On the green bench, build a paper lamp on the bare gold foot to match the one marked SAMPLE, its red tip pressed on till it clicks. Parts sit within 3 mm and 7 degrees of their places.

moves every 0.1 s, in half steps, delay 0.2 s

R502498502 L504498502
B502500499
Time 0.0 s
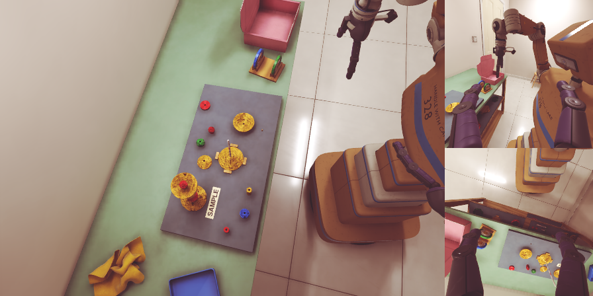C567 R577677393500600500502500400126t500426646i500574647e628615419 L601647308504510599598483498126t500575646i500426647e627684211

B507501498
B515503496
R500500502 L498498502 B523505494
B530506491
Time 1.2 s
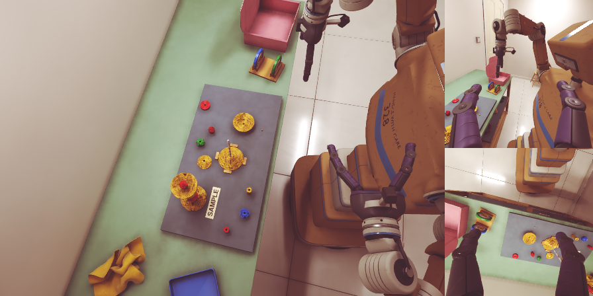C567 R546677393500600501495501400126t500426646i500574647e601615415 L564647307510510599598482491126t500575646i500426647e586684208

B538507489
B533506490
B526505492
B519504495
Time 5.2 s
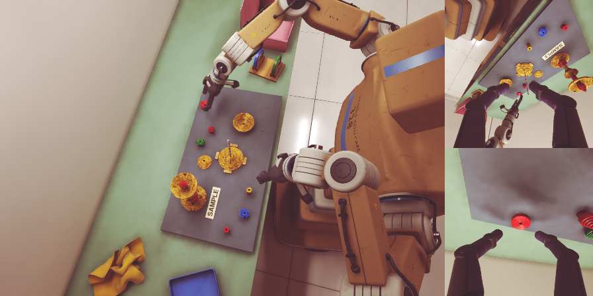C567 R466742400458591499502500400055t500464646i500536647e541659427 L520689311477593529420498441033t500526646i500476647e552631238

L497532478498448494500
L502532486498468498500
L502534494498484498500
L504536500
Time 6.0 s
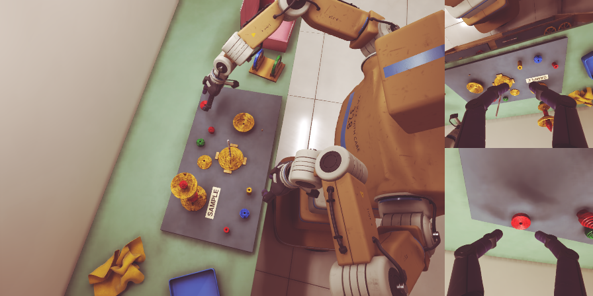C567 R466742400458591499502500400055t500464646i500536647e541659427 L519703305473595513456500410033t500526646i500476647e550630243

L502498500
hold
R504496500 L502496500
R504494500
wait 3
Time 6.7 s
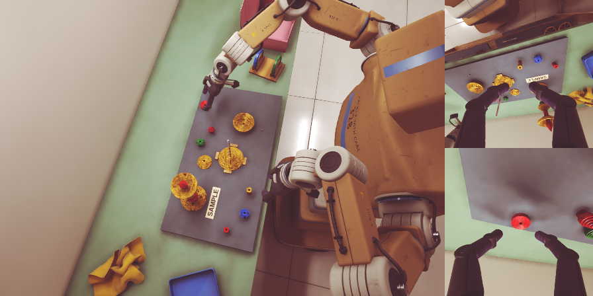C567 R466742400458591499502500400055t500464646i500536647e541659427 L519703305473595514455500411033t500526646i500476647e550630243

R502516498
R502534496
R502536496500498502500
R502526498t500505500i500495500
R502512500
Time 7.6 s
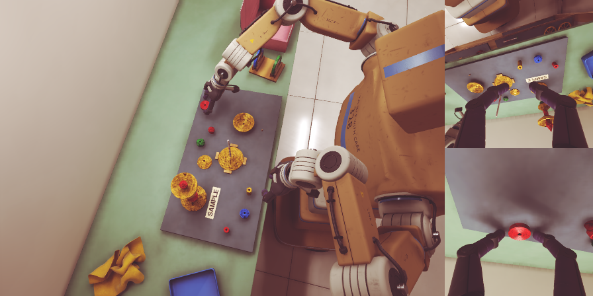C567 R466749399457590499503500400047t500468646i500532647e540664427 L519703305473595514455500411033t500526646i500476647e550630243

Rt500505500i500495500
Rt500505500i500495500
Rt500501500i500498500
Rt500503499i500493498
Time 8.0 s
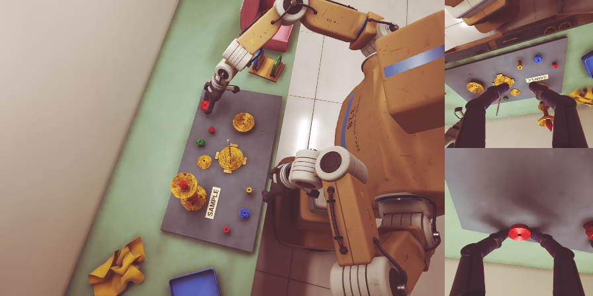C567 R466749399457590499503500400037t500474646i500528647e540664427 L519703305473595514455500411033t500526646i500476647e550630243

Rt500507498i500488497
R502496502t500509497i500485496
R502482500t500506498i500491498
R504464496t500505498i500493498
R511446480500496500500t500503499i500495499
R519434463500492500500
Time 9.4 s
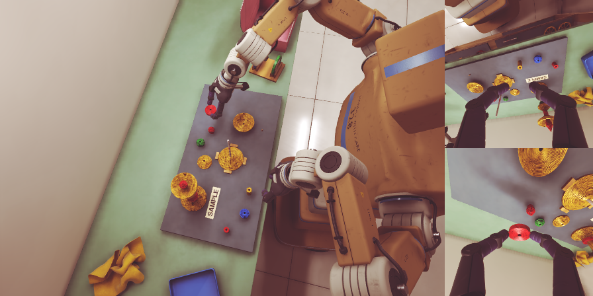C567 R477720375458590489526501404035t500475646i500526646e546644418 L519703305473595514455500410033t500526646i500476647e550630243

R537438423500480498500
R537440421500482500500
R535446425500488500500
R534454431500492500500
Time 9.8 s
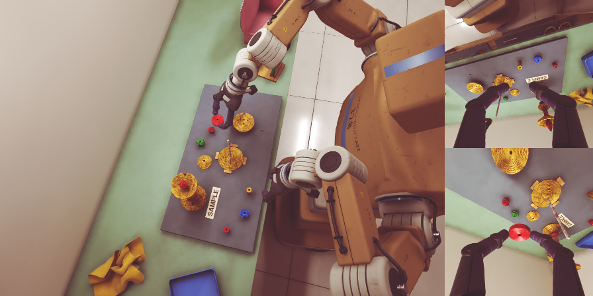C567 R484709360461591484539500408035t500475646i500527646e549639412 L519703305473595514455500411033t500526646i500476647e550630243

R526472447
R519486463498498500500e509494470
R509494484
hold
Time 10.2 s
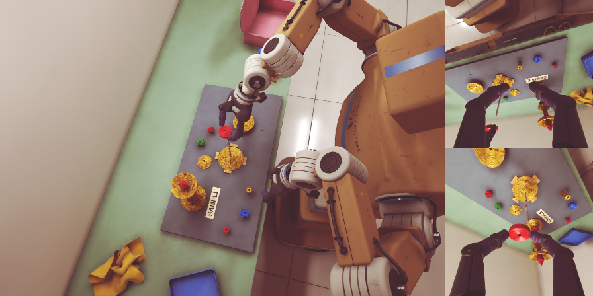C567 R490700346462591482545501411035t500475646i500527646e552635402 L519703305473595514455500410033t500526646i500476647e550630243

hold
hold
hold
hold
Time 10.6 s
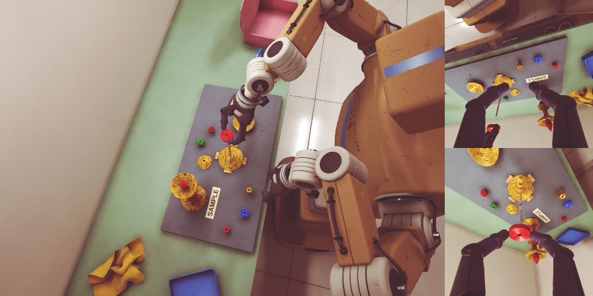C567 R491700343462591481545500411035t500475646i500527646e553634400 L519703305473595514455500411033t500526646i500476647e550630243

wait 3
R504514502
R506528500
R506530500
R504524502
R504520502
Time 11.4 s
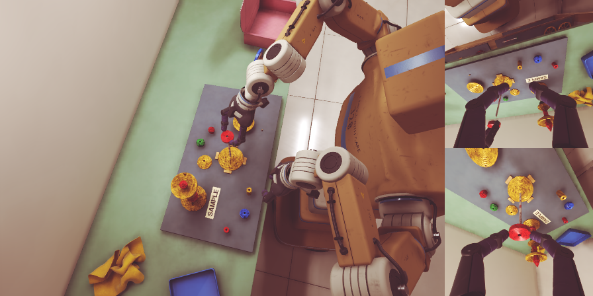C567 R491703343462591481545500411035t500475646i500527646e552635401 L519703305473595514455500411033t500526646i500476647e550630243

R504518502
R502526502
R502540502
R502560502
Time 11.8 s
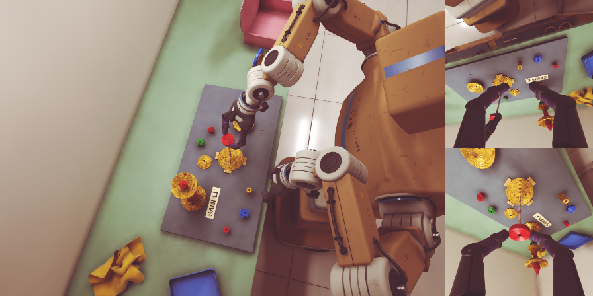C567 R491708343462590481545500411035t500475646i500527646e550637402 L519703305473595514455500411033t500526646i500476647e550630243

R504574502
R504582504
R504582504e476542497
R502576502
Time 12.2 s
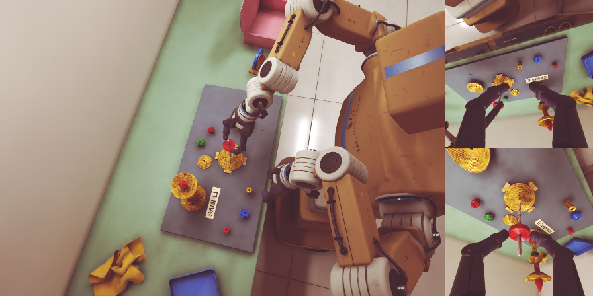C567 R491722343462591481545500411035t500475646i500527646e544646403 L519703305473595514455500411033t500526646i500476647e550630243

R502570502t500505499i500493498
R504556502t500504499i500494499
R504536502
R502516502
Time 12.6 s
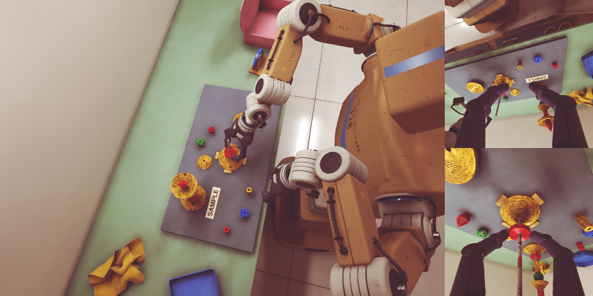C567 R491737343462591481545500411035t500475646i500527646e541652402 L519703305473595514455500411033t500526646i500476647e550630243

R502504502
hold
hold
R504496502t500502499i500497499 L492520506500500502500
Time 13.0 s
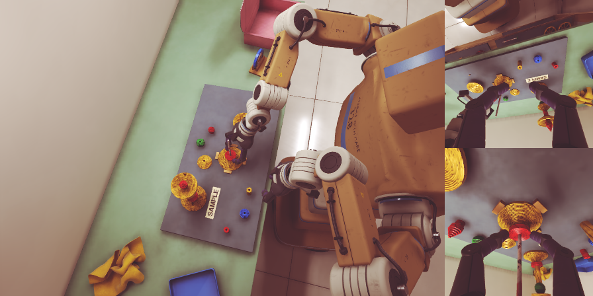C567 R491742343462590481545500411035t500475646i500527647e540655402 L519703305473595514455500411033t500526646i500476647e550630243

R506494504t500499500i500499500 L482546511502502504500
R514486508t500498500i500502500 L469574515502504506500
R523476515t500496500i500504500 L461590517504504508500e449548518
R521466535500496500500t500491500i500508500 L459598519504504508500e447554520
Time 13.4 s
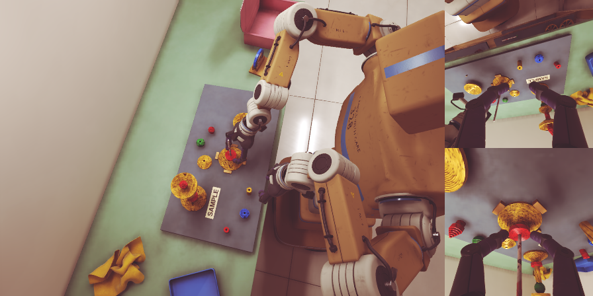C567 R492741344462590481545500411036t500474646i500527647e540655403 L515712306472595515454500411033t500526646i500476647e544635244

R512462556500490500500t500495500i500504500 L463594519504504508500
R480472571500484500500 L472576513
R447486574500480500500 L484554509502502504500
R418498557500478498500e495518524 L494530504
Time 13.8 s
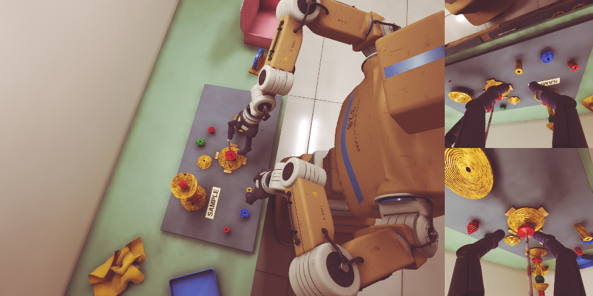C567 R493735354463590478550500414048t500467646i500533647e542650414 L507731310469593517452500412033t500526646i500476647e534645249

R403508531502478498500
R398512507502480500500
R408518495500486502500
R432520488500492502500
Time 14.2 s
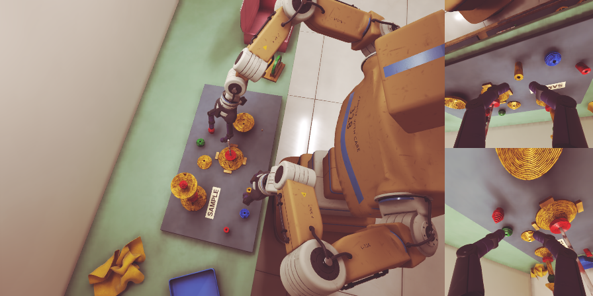C567 R474737361468591473563499423048t500468646i500532647e540656413 L506735310468593518452500412033t500526646i500476647e533648249

R456518490
R480510493
hold
R502498502
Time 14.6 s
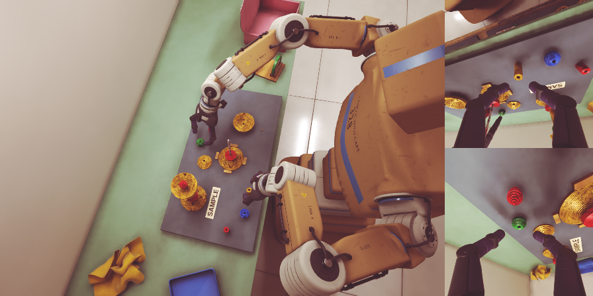C567 R463740359469591472567500425048t500468646i500532647e537665402 L506735310468593518452500412033t500526646i500476647e533648249

hold
hold
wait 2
R506498500
L502496502
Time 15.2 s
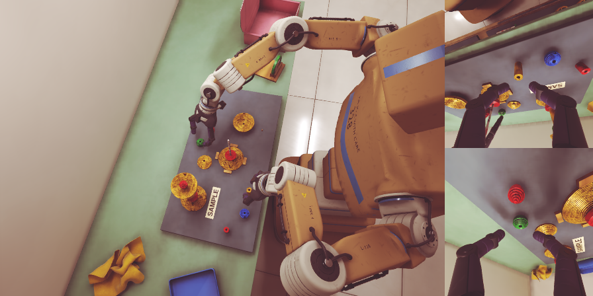C567 R463740359469591472566500425048t500468646i500532647e537665402 L506735310468593518452500412033t500526646i500476647e533648249

hold
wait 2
L504512500
L504528500500498502500
L504536500
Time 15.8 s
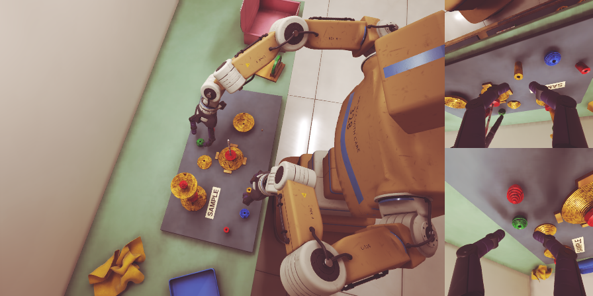C567 R463740359469591472566500425048t500468646i500532647e537665403 L506735310467593518452500412033t500526646i500476647e532649249

L504534500
L504526500
L502516500t500495500i500505500
L502508502
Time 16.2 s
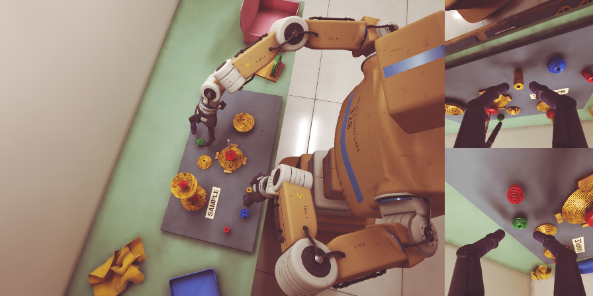C567 R463741359469591472566500425048t500468646i500532647e537665403 L506743310467593518452500412033t500526646i500476647e530654250

L502504502t500495500i500505500
Lt500495500i500505500
Lt500495500i500505500
Lt500495500i500505500
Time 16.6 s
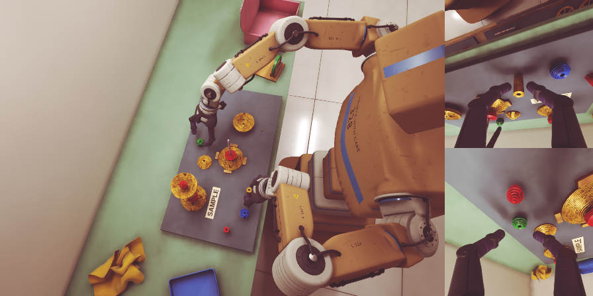C567 R463740359469591472566500425048t500468646i500532647e537665403 L506745310467593518452500412023t500520646i500480647e529655251

Lt500495500i500505500
Lt500495500i500505500
Lt500498499i500504499
Lt500495497i500509496
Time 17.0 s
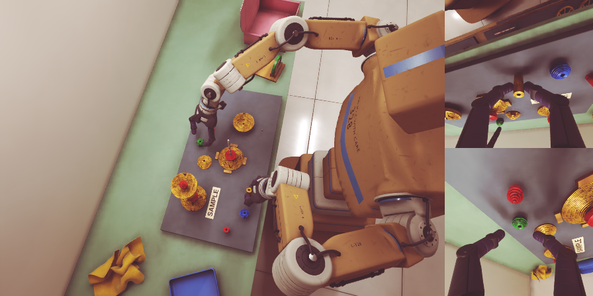C567 R463740359469591472566500425048t500468646i500532647e537665403 L506745310467593518452500412014t500515647i500484647e529655251

Lt500492496i500514494
L504496500
L504480502t500491497
L500460504
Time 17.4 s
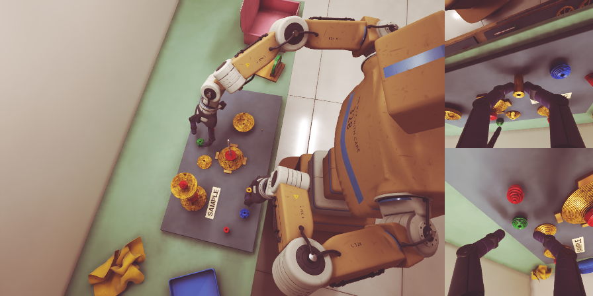C567 R463740359469591472566500425048t500468646i500532647e537665403 L506745310467593518452500412012t500515646i500486647e529655251

L495436516498502500500e516460509
L487420530498504500500e521450519
L482410547500504500500
L478408555500506500500
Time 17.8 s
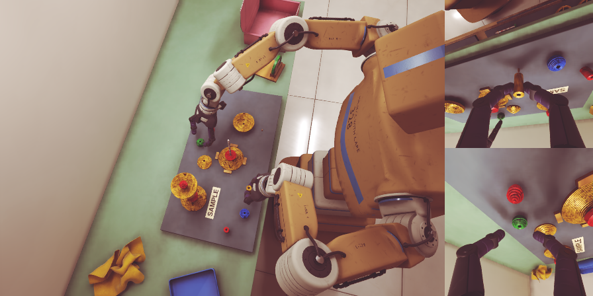C567 R463740359469591472566500425048t500468646i500532647e537664403 L505738311467593518452500412012t500514646i500486646e531650251

L474406561500506500500
L472408563500506500500
L472410565500506500500
L472412565500506502500
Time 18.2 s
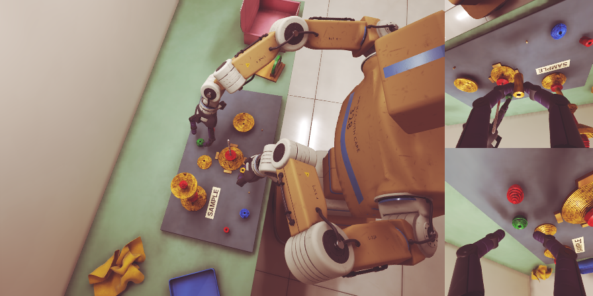C567 R463740359469591472566500425048t500468646i500532647e537665403 L500719322468593519449500414011t500514646i500486646e535640258

L472420563500504502500
L474432559
L480452547
L487474530
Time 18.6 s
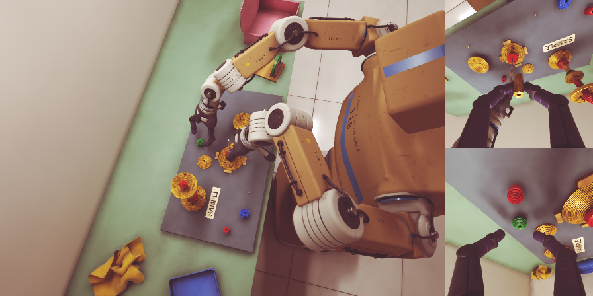C567 R463740359469591472566500425048t500468646i500532647e537665403 L494702335469593520445499416011t500514646i500486646e540634272

L494490514
L498496504
hold
hold
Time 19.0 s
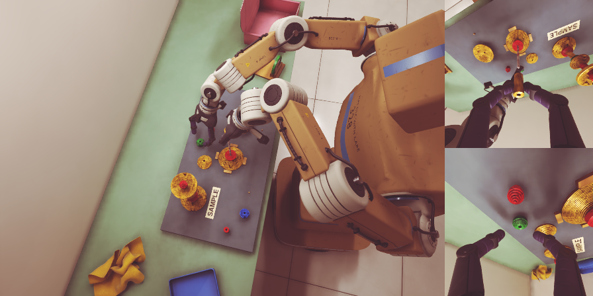C567 R463741359469591472566500425048t500468646i500532647e537665403 L491695343468593520445499416011t500514646i500486646e543633282

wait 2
L504498498500502500500
hold
L504500498
hold
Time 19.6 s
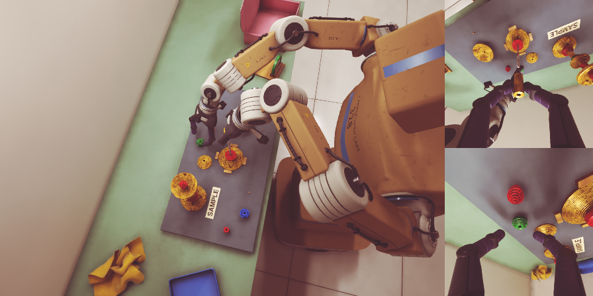C567 R463740359469591472566500425048t500468646i500532647e537665403 L491695343468593520445499417011t500514646i500486646e542633282

L502498498
hold
L504506498
L504520500e494506498
L504528500
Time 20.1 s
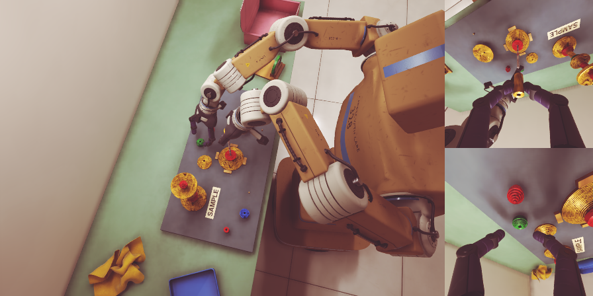C567 R463740359469591472566500425048t500468646i500532647e537665403 L491696342468593520445499417011t500514646i500486646e542633281

L504524500
L504520498
L502516498
L502520500
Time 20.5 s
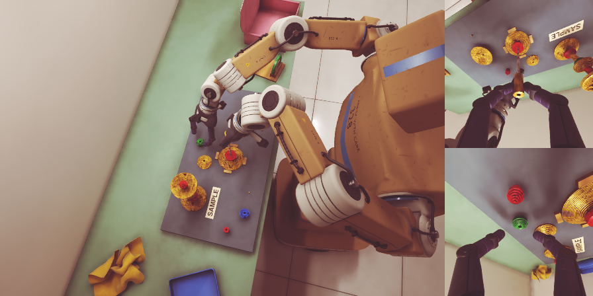C567 R463740359469591472566500425048t500468646i500532647e537665403 L491701342468593520445499417011t500514646i500486646e541634280

L502528500
L504544500
L504562498
L502572498
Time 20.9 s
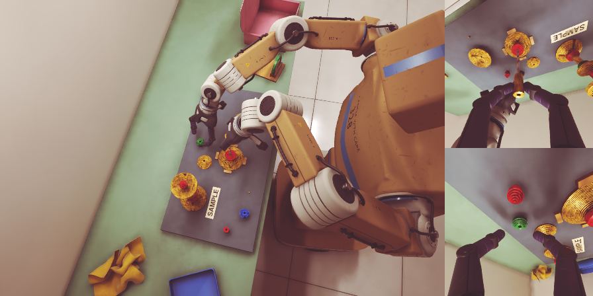C567 R463740359469591472566500425048t500468646i500532647e537664403 L491707342468593520445499417011t500514646i500486646e538638279

L502576498
L502576500
L504574500
L504564500e482534505
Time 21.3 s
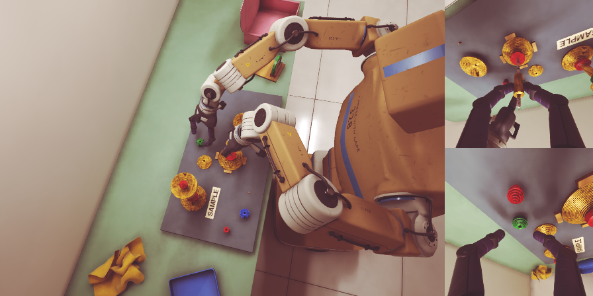C567 R463741359469591472566500425048t500468646i500532647e537664403 L491722342469593520445499417011t500514646i500486646e532646279

L504544500
L502522500
hold
hold
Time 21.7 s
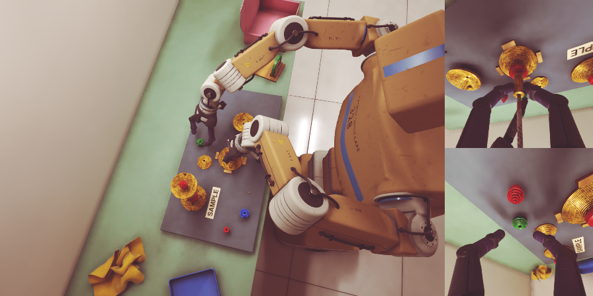C567 R463740359469591472566500425048t500468646i500532647e537664403 L491734342468593520445499417011t500514646i500486646e530651279

hold
hold
hold
hold
hold
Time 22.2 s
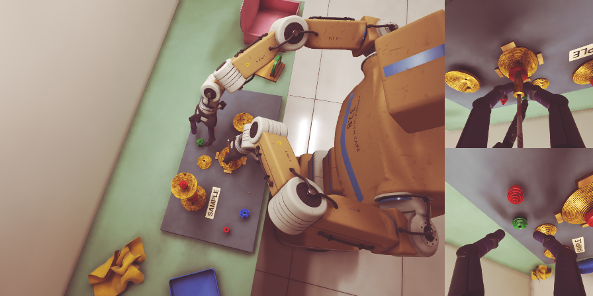C567 R463741359469591472566500425048t500468646i500532647e537664403 L491735342468593520445499417011t500514646i500486646e529651279

R504518498498500502500 L504496498t500496499i500507498
R504536498 L508496496t500499500i500501500
R504536498 L516494489t500502500i500498500
R502524498t500505500i500495500 L523490479500498500500t500500499i500500499
R504514500 L517484459500494500500t500502499i500498499
R504506500i500495500 L502480440500488498500t500510500i500490500
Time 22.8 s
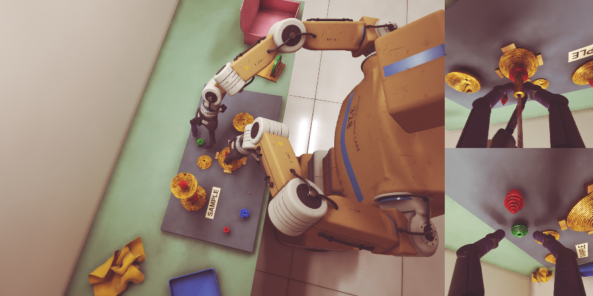C567 R463747359468590471566500425048t500468646i500532647e536669403 L493735341468593520445499417014t500516646i500485647e529650277

Rt500505500i500495500 L479476419500482498500t500522500i500478500
Ri500495500 L463474405500474498500t500520500i500479500
Rt500504500i500495500 L453476404500472498500i500485500e508492446
Rt500504500i500495500 L447478404498470498500t500505500
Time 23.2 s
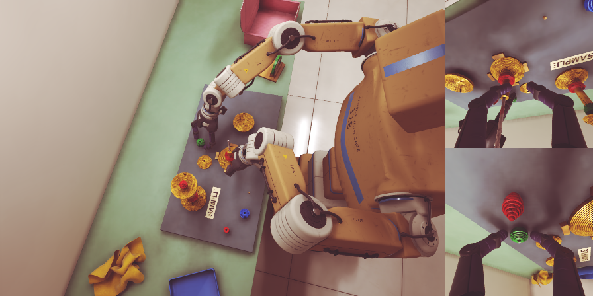C567 R463749359468590471566500425037t500473646i500527647e536670403 L492731330467593518452500413033t500526646i500476647e530648268

Rt500504500i500495500 L445482408498474498500
Rt500499500i500499500 L447486416498480498500
Rt500503499i500494498 L460498435498488500500
Rt500506498i500489496 L472506455
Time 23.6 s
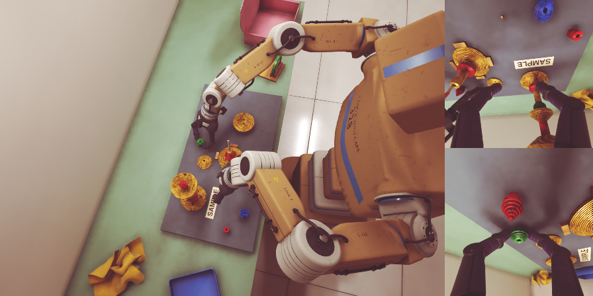C567 R463749359468590471566500425028t500478646i500523647e536670403 L480727309466593511470500405060t500539646i500462647e531647257

Rt500509497i500487495 L489504478
Rt500509497i500488496
Rt500509497
L502498502500500500500
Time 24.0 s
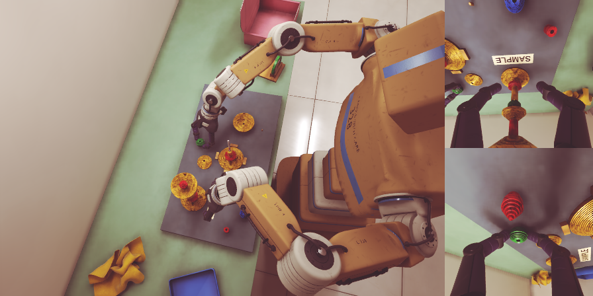C567 R463749359468590472566500425026t500478646i500521646e536670403 L474728299466593509475500403060t500539646i500462647e531649252

hold
hold
hold
hold
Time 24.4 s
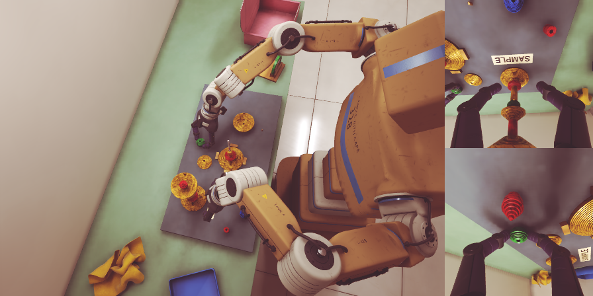C567 R463749359468590472566500425026t500478646i500521646e536670403 L474728299466593509475500403060t500539646i500462647e531649252

L504496504
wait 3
Lt500502501i500498501
Lt500511502i500490502
Lt500523502i500477502
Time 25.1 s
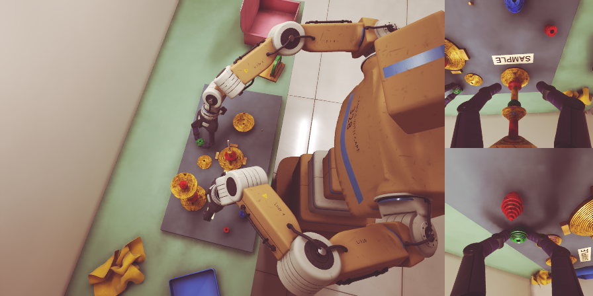C567 R463749359468590472566500425026t500478646i500521646e536670403 L474728299466593509475500403060t500539646i500462647e531649252

Lt500528501i500470500
Lt500524498i500475498
Li500485498
Lt500507498i500494498
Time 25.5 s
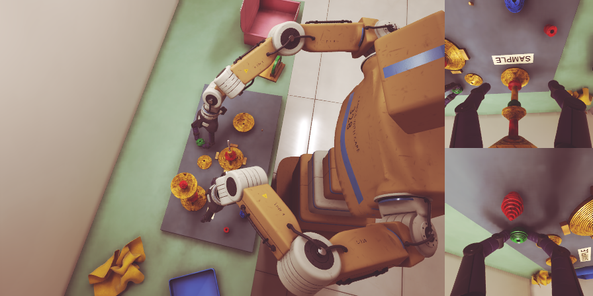C567 R463749359468590472566500425026t500478646i500521646e536670403 L474728299466593509475500403119t500569648i500432648e531649252

Lt500503499
Lt500501500
R504488502 Lt500487500i500511500
R504470502 Li500512500
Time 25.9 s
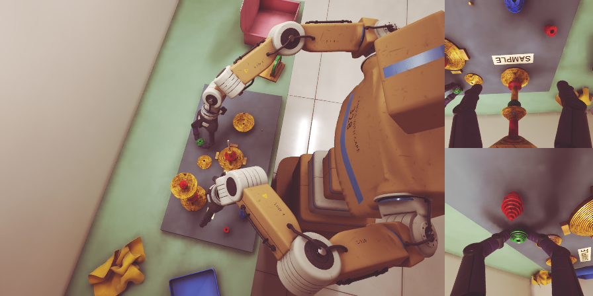C567 R463749359468590472566500425026t500478646i500521646e536670403 L474728299466593509475500403126t500575646i500427647e531649252

R506446502 Li500511500
R512422498500504500500 Lt500493499i500510499
R520404491500508500500 Lt500494500i500511500
R530394487500510500500 Lt500494500i500511500
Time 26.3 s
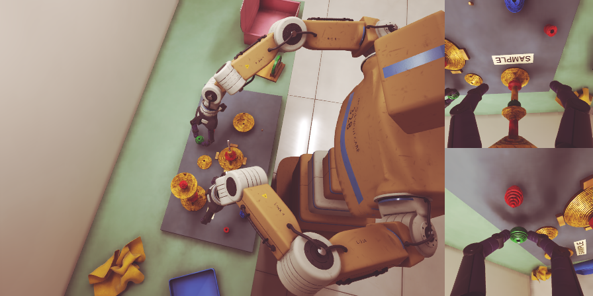C567 R463741359468590472566500425026t500478646i500521646e536666403 L474728299466593509475500403106t500562646i500439647e531649252

R539396481500510500500 Lt500494500i500512499
R549400476500512498500 Lt500493500i500512495
R559406472500512498500 Lt500492500i500510493
R567410466500512498500 Lt500492500i500506494
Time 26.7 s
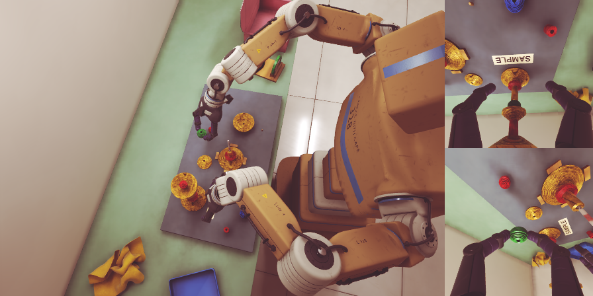C567 R469720355465590474560500420026t500478645i500521646e541653404 L474728299466593509475500403084t500554646i500453646e531649252

R571424464500510498500 Lt500492497
R577432459500508498500 Lt500492494
R569452464 Lt500502500i500503499
R551478474 Lt500498503i500507499
